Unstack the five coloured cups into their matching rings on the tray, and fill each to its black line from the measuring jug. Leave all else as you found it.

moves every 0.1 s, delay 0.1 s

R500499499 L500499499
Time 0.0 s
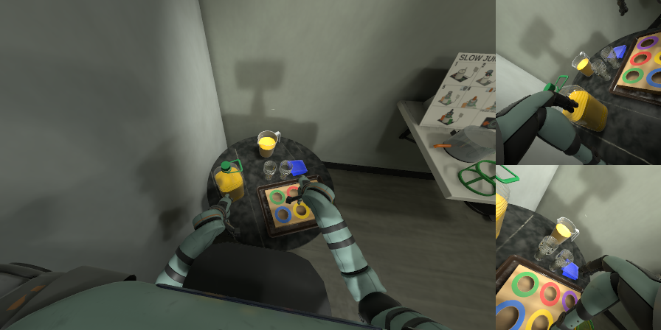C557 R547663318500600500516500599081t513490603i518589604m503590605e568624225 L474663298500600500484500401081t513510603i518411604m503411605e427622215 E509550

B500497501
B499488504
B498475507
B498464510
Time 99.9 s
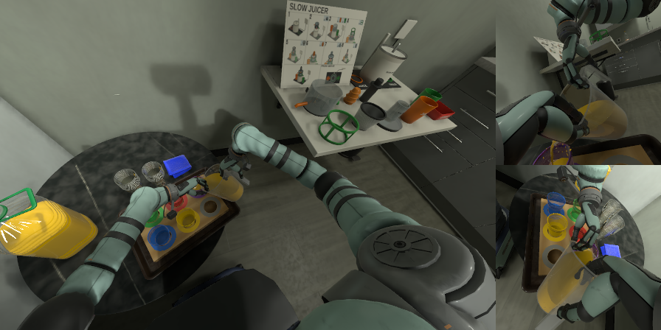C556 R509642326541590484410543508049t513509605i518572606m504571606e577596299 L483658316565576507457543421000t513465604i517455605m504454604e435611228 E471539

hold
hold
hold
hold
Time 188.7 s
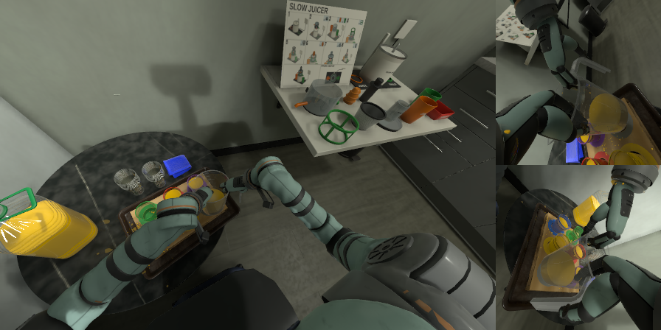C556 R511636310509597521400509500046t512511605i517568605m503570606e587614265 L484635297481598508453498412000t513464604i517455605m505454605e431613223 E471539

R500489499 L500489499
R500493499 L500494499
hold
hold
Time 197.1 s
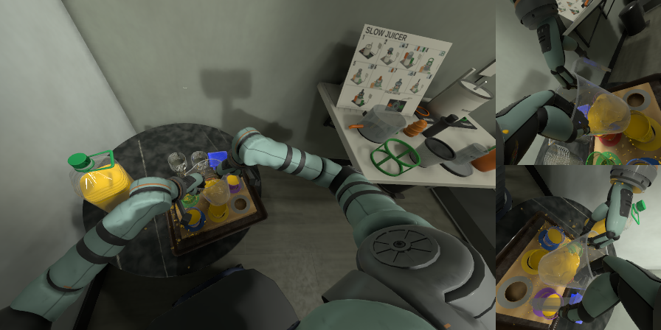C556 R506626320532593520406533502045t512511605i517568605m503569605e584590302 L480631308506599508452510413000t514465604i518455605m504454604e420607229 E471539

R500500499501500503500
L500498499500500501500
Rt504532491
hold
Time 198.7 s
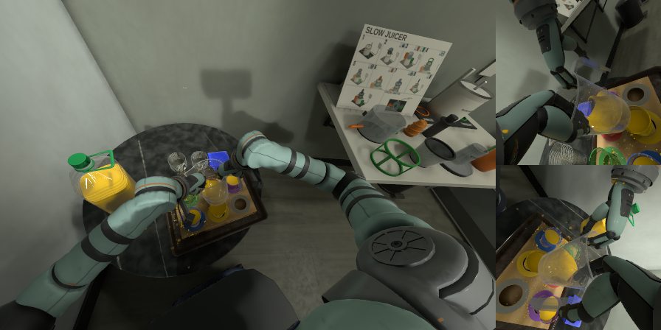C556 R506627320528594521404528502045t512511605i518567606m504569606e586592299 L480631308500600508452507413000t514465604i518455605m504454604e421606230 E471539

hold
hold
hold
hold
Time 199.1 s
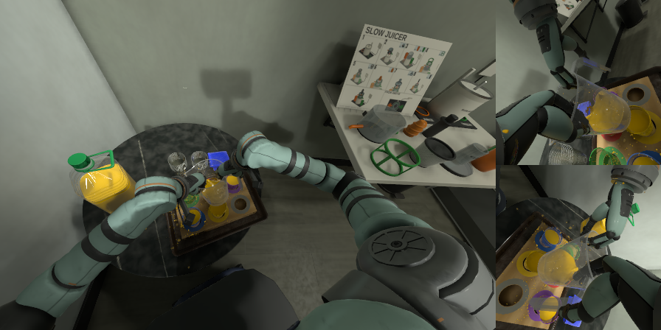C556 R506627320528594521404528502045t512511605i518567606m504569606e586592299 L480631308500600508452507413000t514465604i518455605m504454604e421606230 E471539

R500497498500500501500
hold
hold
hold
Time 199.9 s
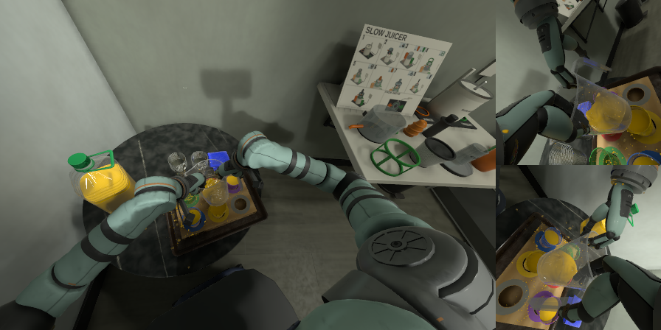C556 R509629319527594521404528502045t513511605i518567606m504569606e590594298 L483633307500600508452507413000t514465604i518455605m504454604e424608230 E471539

hold
hold
hold
hold
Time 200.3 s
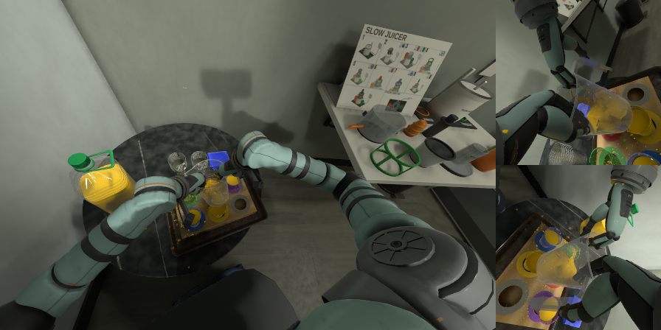C556 R506627320527594521404528502045t513511605i518567606m504569606e587592299 L480631308500600508452507413000t514465604i518455605m504454604e421606230 E471539

hold
hold
hold
hold
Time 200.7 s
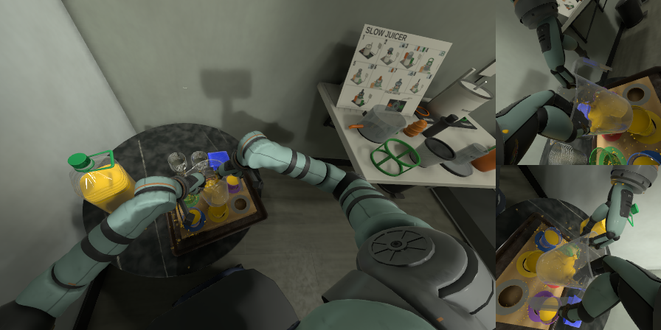C556 R506627320527594521404528502045t513511605i518567606m504569606e587592299 L480631308500600508452507413000t514465604i518455605m504454604e421606230 E471539

hold
hold
hold
hold
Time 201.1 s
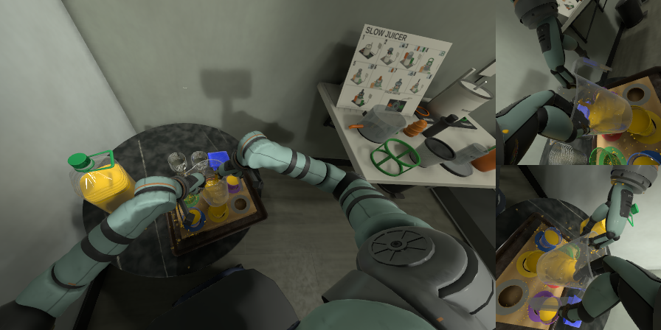C556 R506627320527594521404528502045t513511605i518567606m504569606e587592299 L480631308500600508452507413000t514465604i518455605m504454604e421606230 E471539

hold
hold
hold
hold
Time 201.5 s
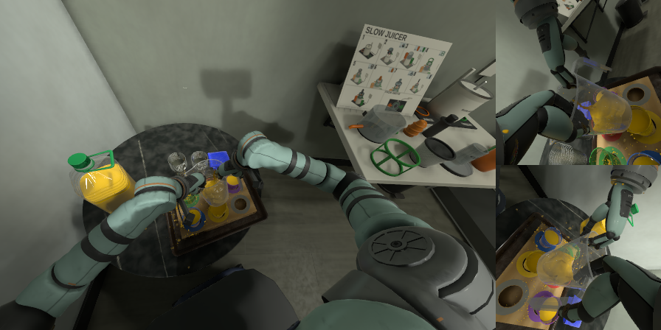C556 R506627320527594521404528502045t513511605i518567606m504569606e587592299 L480631308500600508452507413000t514465604i518455605m504454604e421606230 E471539

hold
hold
hold
hold
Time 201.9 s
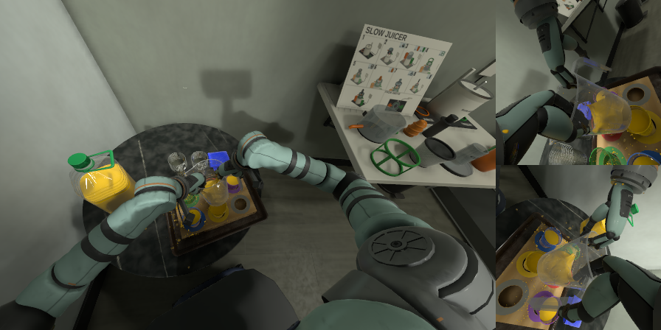C556 R506627320527594521404528502045t513511605i518567606m504569606e587592299 L480631308500600508452507413000t514465604i518455605m504454604e421606230 E471539

hold
hold
hold
R500498499500500500500
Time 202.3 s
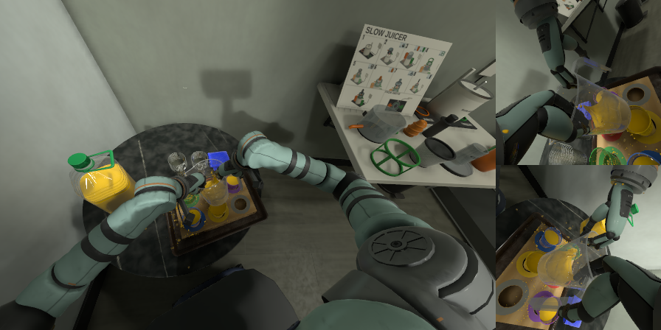C556 R506627320527594521404528502045t513511605i518567606m504569606e587592299 L480631308500600508452507413000t514465604i518455605m504454604e421606230 E471539

hold
hold
R503497498 L503498498501501501500
R507498497501500501500 L507498498
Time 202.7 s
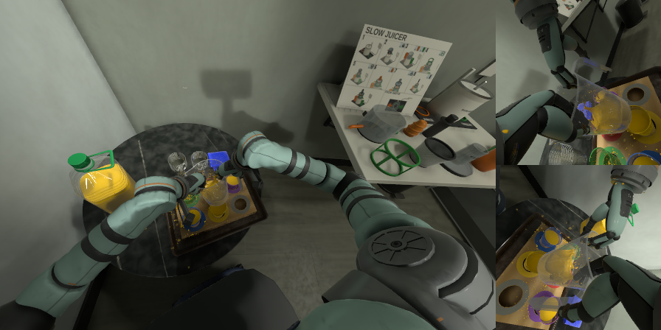C556 R506627320527594520404528502045t513511605i518567606m504569606e587592299 L480631308500600508452507413000t514465604i518455605m504454604e421606230 E471539

R512499496501501502500 L512498497501501502500
R518500495501502503500 L517498496501501503500
R523500494502502504500e525501480 L522498496502501504500
R526501493502502505500 L526498495502502504500e515500510
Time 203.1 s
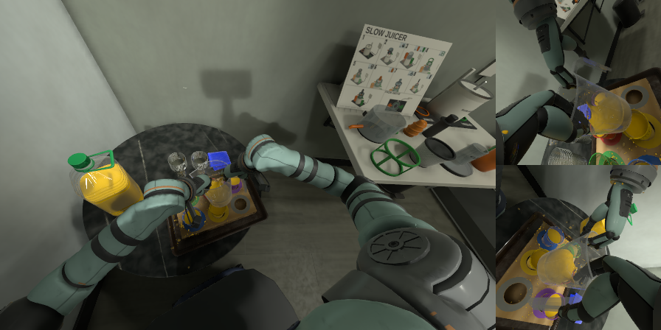C556 R515629318525594521403525504045t513511605i518567606m504569606e596593295 L488633306498600510450507414000t514465604i518455605m504454604e428609231 E471539

R529502493502502505500 L528498494502503505500e511494516
R530502492503502505500 L529499494502502505500e512493517
R531503492503502505500 L530499495503502505500
R531503492502502505500 L530499494503503505500
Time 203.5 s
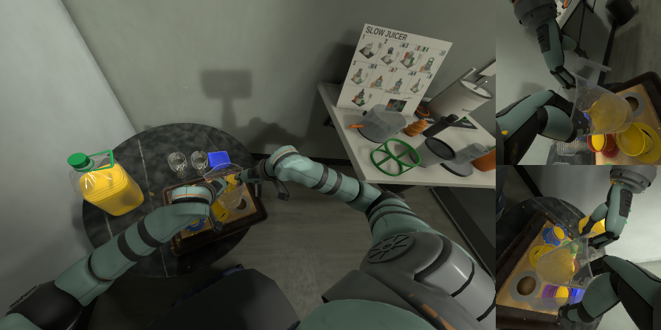C556 R524629316519595524402517508045t513511605i518567606m504569606e607590283 L496631305491599513447506415000t514465604i518455605m504454604e431606237 E471539

R529502492502502505500 L528498494502502505500
R527502493502502504500 L526498495502502504500
R523502494502502503500 L523499495502502503500
R519501495502501503500 L519499496502502503500
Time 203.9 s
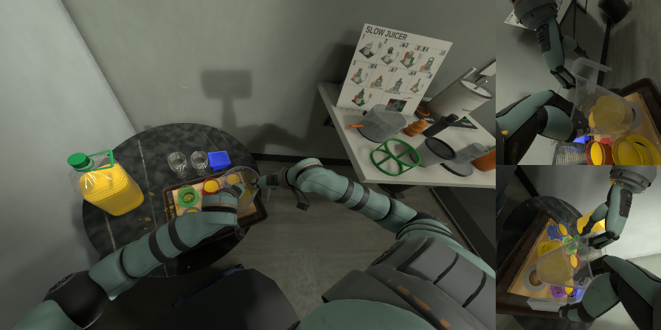C556 R537631314512596526401510511045t513511605i518567606m504569606e619584268 L509631303484597517444505417000t514465604i518455605m504454604e441606240 E471539

R514500496502501502500 L513498497501501502500
R509499497501501501500 L508498497501500501500
L503499498
R500498499
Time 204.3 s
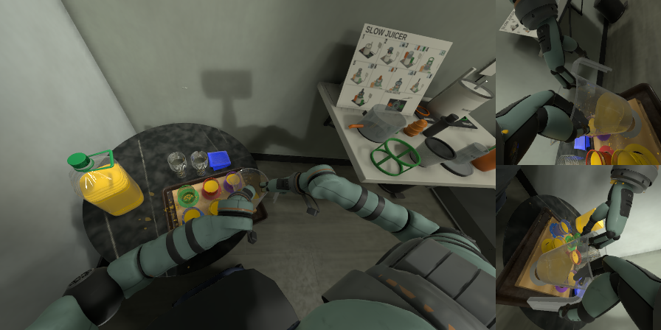C556 R543632312510596528401506513045t513511605i518567606m504569606e623581260 L515631302481596519442505418000t514464604i518455605m504454604e446605241 E471539

hold
hold
L500497499
hold
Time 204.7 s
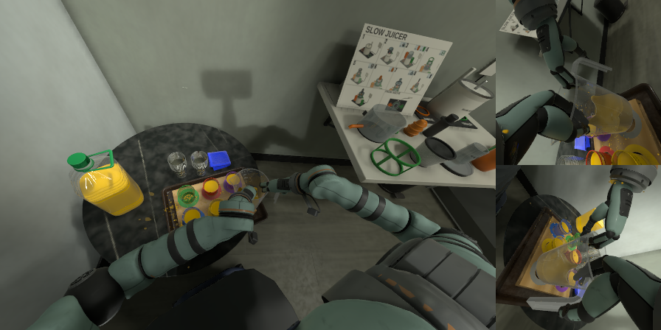C556 R543632312510596528401507513045t513511605i518567606m504569606e623581260 L515631302481596519442505418000t514464604i518455605m504454604e446605241 E471539

hold
hold
hold
L500498499500500501500
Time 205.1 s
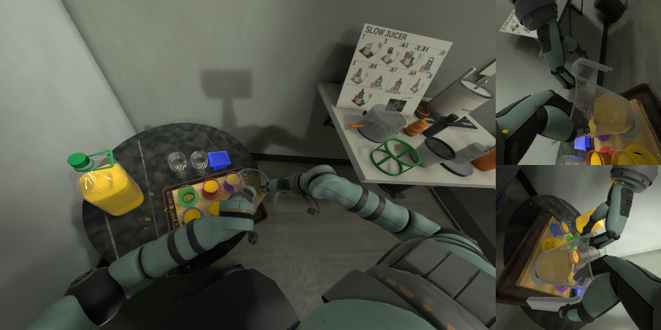C556 R543632312510596528401507513045t513511605i518567606m504569606e623581260 L515631302481596519442505418000t514464604i518455605m504454604e446605241 E471539

hold
hold
hold
hold
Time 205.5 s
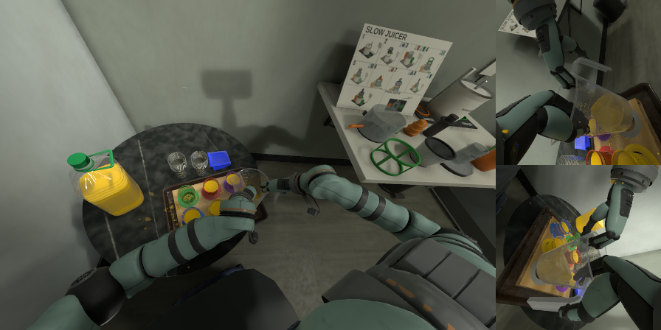C556 R543632312510596528401507513045t512511605i518567606m504569606e623581260 L515631303480596519442504418000t514464604i518455605m504454604e447605241 E471539

hold
hold
hold
hold
